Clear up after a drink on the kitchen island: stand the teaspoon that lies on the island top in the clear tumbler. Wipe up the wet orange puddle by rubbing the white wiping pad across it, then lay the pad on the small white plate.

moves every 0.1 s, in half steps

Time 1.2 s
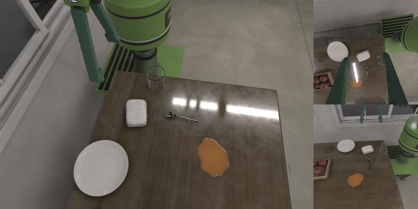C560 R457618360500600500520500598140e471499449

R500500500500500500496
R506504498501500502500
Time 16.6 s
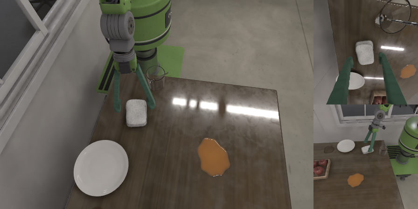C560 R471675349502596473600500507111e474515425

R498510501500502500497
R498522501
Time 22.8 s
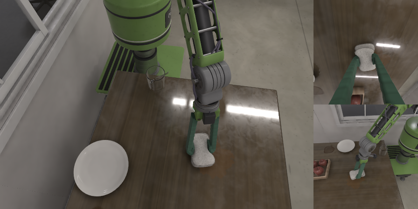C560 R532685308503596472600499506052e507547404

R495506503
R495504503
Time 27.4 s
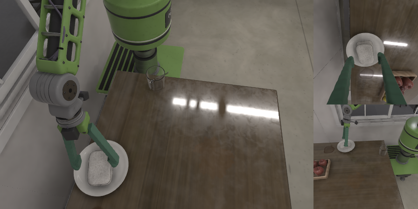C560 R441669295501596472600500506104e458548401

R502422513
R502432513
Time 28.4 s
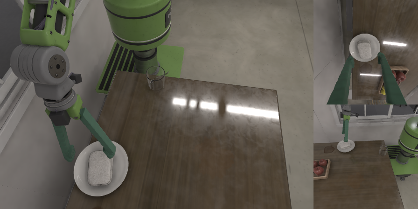C560 R442655298501596473600500506104e460538407

hold
hold
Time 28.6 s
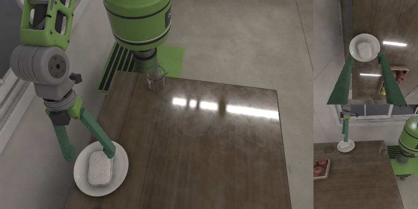C560 R442655298501596473600500506104e460538407

hold
hold
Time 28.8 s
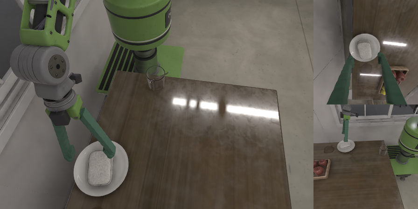C560 R442655298501596473600500506104e460538407

hold
hold
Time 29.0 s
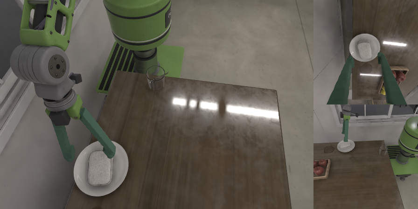C560 R442655298501596473600500506104e460538407

hold
hold
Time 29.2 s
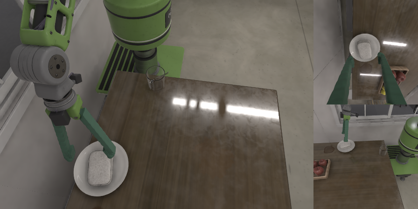C560 R442655298501596473600500506104e460538407

hold
hold
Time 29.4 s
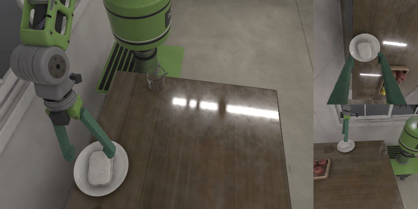C560 R442655298501596473600500506104e460538407

done
